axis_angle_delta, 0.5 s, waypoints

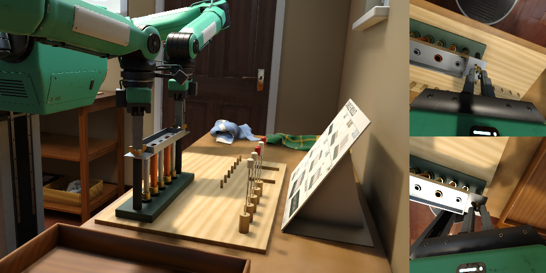R 429 -206 188, -1 1 -100, 48 -88 -1, 14. L 428 64 188, 0 0 -100, -15 99 0, 13. Base. Camera 778 -922 387, -26 94 -22, 96 28 4

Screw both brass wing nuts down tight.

right position: 0.0 0.0 -0.3; rotation: -0.01 0.00 -1.00 55.4; gripper: 1.3
left position: 0.0 0.0 -0.4; rotation: 0.00 0.00 -1.00 55.3; gripper: 1.3
base: 0.0 0.0 0.0
